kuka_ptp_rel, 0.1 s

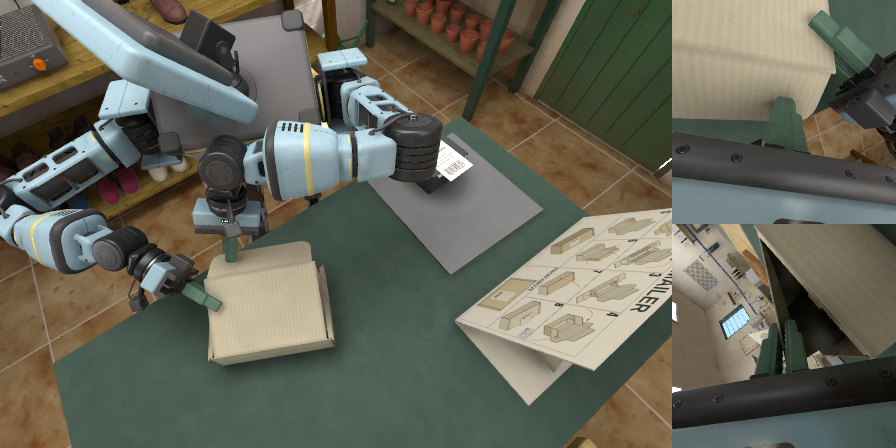R joints 128 60 -92 129 -127 24 -27, 534 -91 117, 57 76 -31, -46 -2 -89, 5. L joints 146 15 -84 110 -88 80 -85, 447 -54 136, 34 -26 -90, -11 -96 24, 0. Torso joints 296. Base. Camera 760 147 734, -50 2 -87, 16 98 -7

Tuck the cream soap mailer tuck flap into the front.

R: GRIP(3.8)
L: PTP_REL {A1 -0.82, A2 0.02, A3 -0.64, A4 -0.62, A5 -0.89, A6 -0.53, A7 -0.71}
